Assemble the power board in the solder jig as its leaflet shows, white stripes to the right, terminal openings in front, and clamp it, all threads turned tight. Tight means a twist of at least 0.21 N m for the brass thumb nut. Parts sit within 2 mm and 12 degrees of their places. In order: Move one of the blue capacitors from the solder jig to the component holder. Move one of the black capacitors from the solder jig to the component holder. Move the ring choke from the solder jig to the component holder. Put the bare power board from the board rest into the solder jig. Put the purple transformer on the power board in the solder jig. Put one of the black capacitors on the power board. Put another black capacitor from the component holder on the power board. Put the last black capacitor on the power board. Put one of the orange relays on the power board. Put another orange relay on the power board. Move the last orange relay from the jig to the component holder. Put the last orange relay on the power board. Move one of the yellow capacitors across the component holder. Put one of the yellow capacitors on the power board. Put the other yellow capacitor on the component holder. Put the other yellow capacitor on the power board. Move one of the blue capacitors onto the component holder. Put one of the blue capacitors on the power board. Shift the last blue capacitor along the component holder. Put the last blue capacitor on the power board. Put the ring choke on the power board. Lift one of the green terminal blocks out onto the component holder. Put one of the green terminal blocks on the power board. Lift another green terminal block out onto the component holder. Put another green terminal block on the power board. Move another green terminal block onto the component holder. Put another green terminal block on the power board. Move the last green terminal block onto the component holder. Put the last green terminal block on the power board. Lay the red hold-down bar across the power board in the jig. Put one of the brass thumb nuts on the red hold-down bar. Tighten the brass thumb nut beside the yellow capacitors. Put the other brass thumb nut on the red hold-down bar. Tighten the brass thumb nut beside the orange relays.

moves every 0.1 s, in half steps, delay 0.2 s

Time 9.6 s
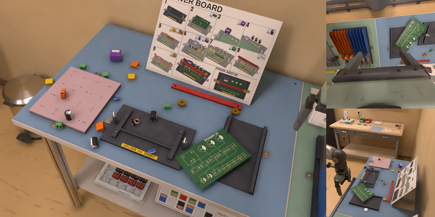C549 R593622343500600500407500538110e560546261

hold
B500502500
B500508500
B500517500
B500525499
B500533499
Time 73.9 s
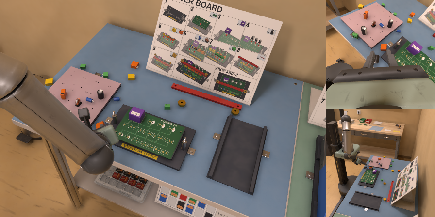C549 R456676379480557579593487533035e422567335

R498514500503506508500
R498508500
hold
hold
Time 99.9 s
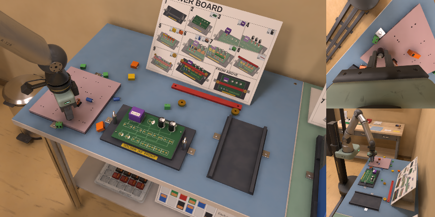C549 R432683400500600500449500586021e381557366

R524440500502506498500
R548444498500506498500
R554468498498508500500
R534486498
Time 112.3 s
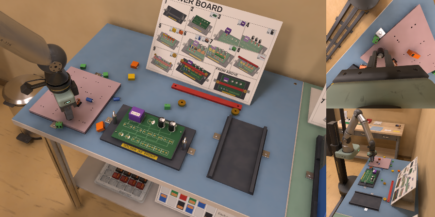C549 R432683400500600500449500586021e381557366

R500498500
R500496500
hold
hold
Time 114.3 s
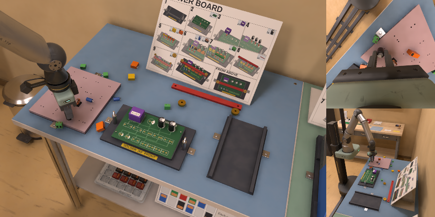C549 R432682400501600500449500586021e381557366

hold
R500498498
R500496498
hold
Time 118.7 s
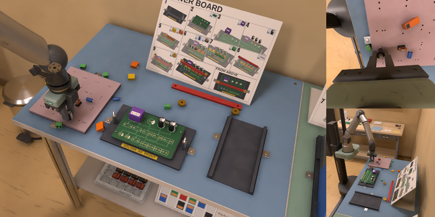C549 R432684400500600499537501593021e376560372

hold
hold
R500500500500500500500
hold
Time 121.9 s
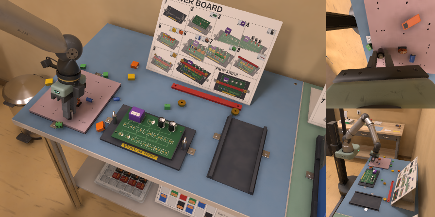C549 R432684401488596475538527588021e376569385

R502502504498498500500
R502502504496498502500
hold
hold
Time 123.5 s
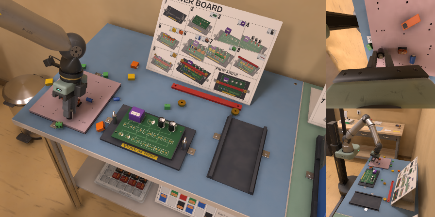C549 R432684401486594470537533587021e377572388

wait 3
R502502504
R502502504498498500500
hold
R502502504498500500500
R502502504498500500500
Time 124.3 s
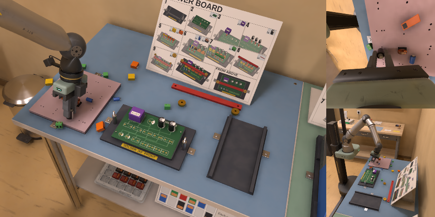C549 R432684401486594469536534587021e377572388

R502502504498500502500
hold
R502502504496498500500
hold
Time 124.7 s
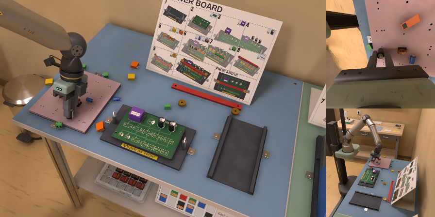C549 R432684401485594468537535586021e377573389

R502502504498500502500
R502502504498500502500
hold
hold
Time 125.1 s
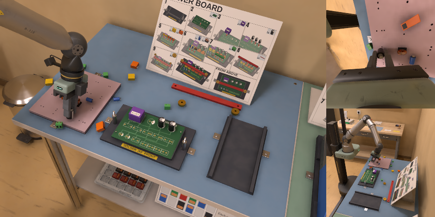C549 R432684401485593466536537586021e377573390

R502502504498500502500
R502502504496500502500
hold
hold
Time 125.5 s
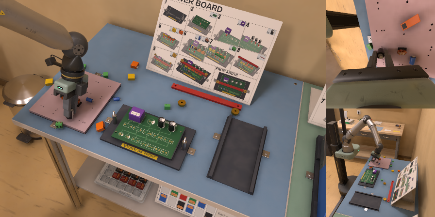C549 R432684401484593465536538585021e377574390

R502502504498500500500
hold
hold
hold
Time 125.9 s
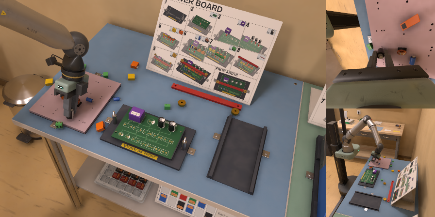C549 R432684401484592464536539585021e378574391

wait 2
R502502504498498500500
hold
R502502504498500502500
hold
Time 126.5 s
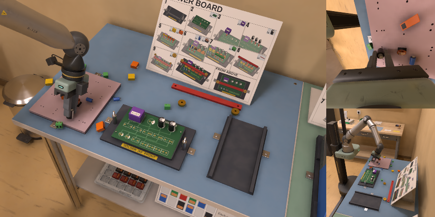C549 R432684401484592463536540584021e377575391

R502502504498500502500
hold
R502502504498498500500
R502502504498498500500
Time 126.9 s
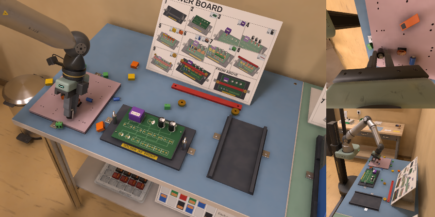C549 R432684401483591462536542584021e378576392

R502502504496500502500
hold
hold
R500502504498500500500
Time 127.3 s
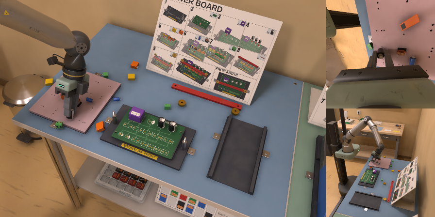C549 R433684401483590460535543583021e378577392

hold
R500502504498498500500
R500502504498498500500
R500502504498500500500
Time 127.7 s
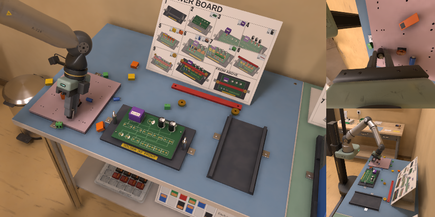C549 R433684401482589459535545582021e379577393

R500502504498500500500
R500502504498500500500
hold
hold
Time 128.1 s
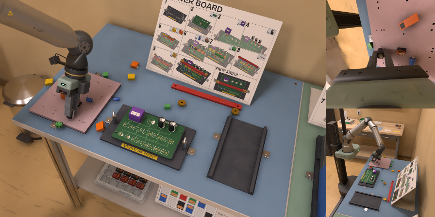C549 R433684401481588457534547581021e379578394

hold
R500502504500500506500
R502502504499502512500
R502502504499502510500
R500502504500502504500
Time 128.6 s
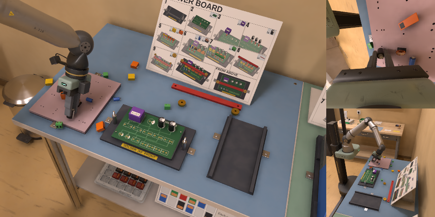C549 R433684401478587456533549581021e381579394

hold
R500502504500500502500
R500502504498500502500
hold
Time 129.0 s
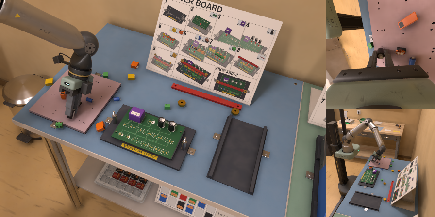C549 R433684402475586456532550580021e382580395

R500502504500500502500
hold
R500502504500500502500
R500502504498500502500
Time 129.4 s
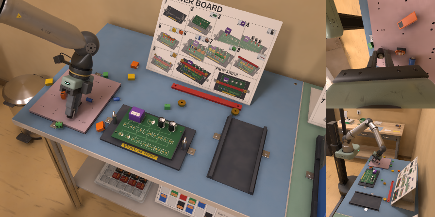C549 R433683402474585454532552579021e383581395

hold
hold
R500502502500500500500
hold
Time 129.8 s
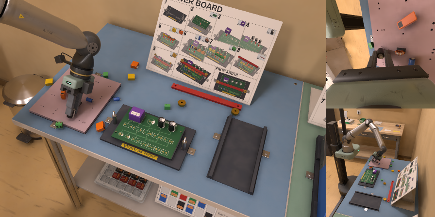C549 R433683402473584453531554578021e383582396

R500504500498500502500
hold
R500504500498500500500
hold
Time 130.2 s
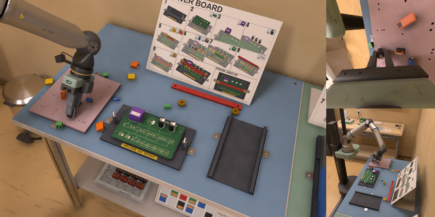C549 R433683402473583451531555577021e383583396

R500504500500500500500
hold
hold
R500502500
R500500500
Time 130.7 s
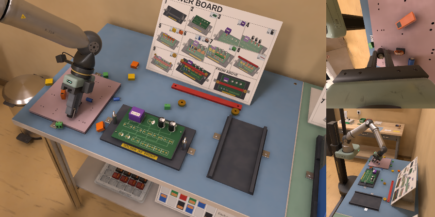C549 R433683402472583451531556577021e383583397

R500496500
R500492500
R500492500
R500494500
hold
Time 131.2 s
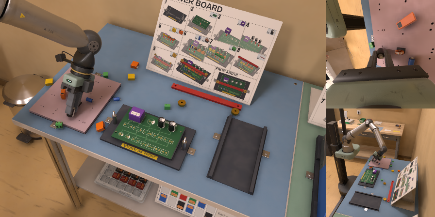C549 R433682402473583451531556577021e383582396

hold
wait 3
R500496500
R500490500
R504480500502500498500
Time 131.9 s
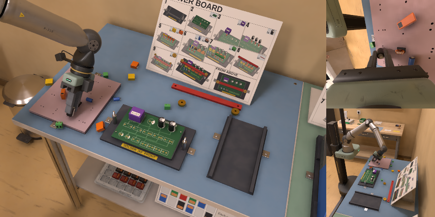C549 R433682402473583451531556577021e383582396

R508474501502502496500
R514464499504504496500
R524456498506504494500
R548450496511506489500
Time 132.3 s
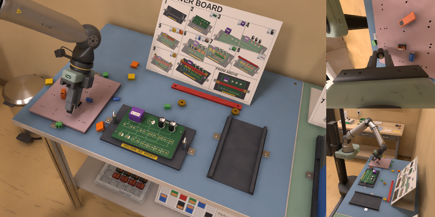C549 R435676402474584453533553578021e382579393

R573448495513508485500
R593454495515510483500
R607464494517512481500
R615478492519514481500
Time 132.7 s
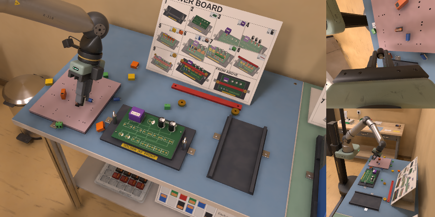C549 R450665401480591463543542580021e387574388

R617490492521512482500e557518492
R619500495521512484500
R617510494521512484500
R605522492519512483500
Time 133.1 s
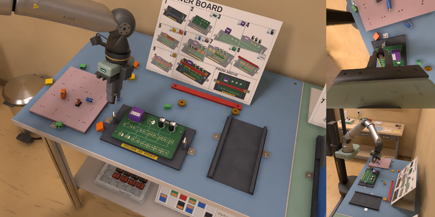C549 R472661400489597477554525580021e396576386

R587530494519512485500
R564538499517510487500
R544542499513508489500
R522544500509504493500
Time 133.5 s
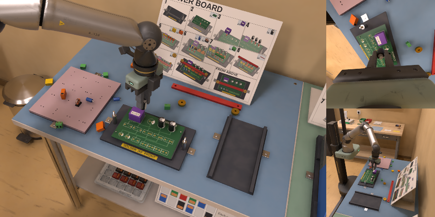C549 R495667398499600493564506577021e411584382

R510544501504502496500
R504538500
R500532500
R500522500502500500500
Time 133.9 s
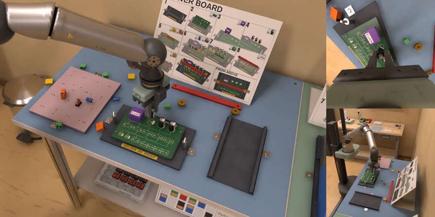C549 R499677398502600497566501575021e414587383

R500512500
R500506500
hold
hold
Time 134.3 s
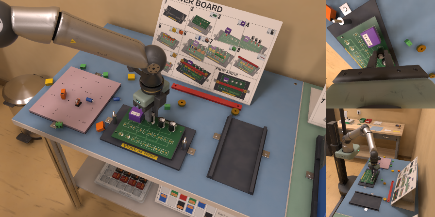C549 R499680398502600498566500575021e415588383

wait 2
R500502500
R500504498
R500504498
R500504500
R500504500
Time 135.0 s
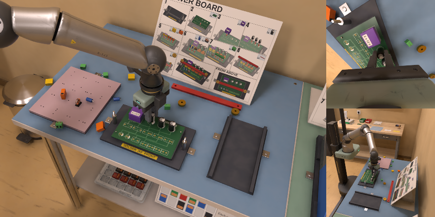C549 R499680398502600498566500575021e415588383

R500504500
hold
R500502500
hold
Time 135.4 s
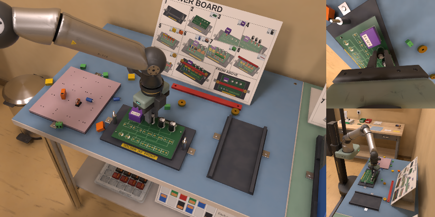C549 R499681398502600498566500575021e415589383

hold
R500502500
R500504500
hold
R500502500
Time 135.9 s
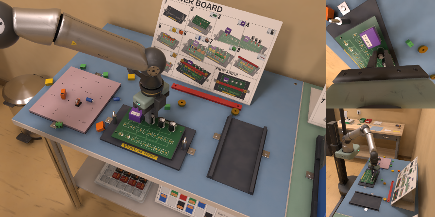C549 R499682398502600498566500575021e415589383

R500502500
R500502500498500500510
hold
hold
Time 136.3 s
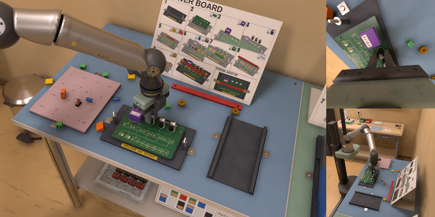C549 R499682398502600497566501575031e415589383

hold
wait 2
R500494500
R500486500
R500478500
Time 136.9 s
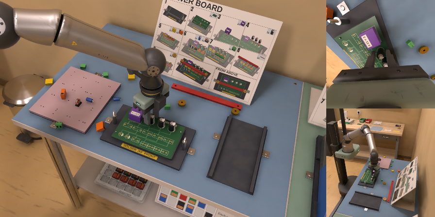C549 R499682398502600497566501575031e415589383

R498474500500494500500
R492474503500472502500
R481480507500448502500
R471486508500434502500
